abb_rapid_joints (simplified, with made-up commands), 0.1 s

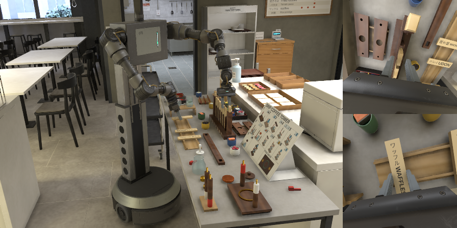R joints 37 -5 -99 85 -46 -61 -82, 272 134 52, 21 28 -94, 79 -61 0, 35. L joints 87 14 -125 65 -56 12 -73, 610 211 189, 0 0 -100, -62 -79 0, 30. Torso joints 930. Base. Camera 1722 -1397 855, -66 66 -35, 71 70 -3
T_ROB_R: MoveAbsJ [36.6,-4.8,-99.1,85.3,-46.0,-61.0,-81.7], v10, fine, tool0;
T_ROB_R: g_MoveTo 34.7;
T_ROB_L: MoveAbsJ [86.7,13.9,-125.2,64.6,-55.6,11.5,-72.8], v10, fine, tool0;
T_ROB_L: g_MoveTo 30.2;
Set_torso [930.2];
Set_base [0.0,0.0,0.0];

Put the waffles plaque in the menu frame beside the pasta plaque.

T_ROB_R: MoveAbsJ [42.2,-2.6,-103.7,89.9,-33.2,-58.6,-87.1], v300, fine, tool0;
T_ROB_R: g_MoveTo 25.2;
T_ROB_L: MoveAbsJ [91.9,16.9,-122.6,73.8,-59.5,10.3,-68.5], v400, fine, tool0;
T_ROB_L: g_MoveTo 34.0;
Set_base [-0.1,0.0,0.0];
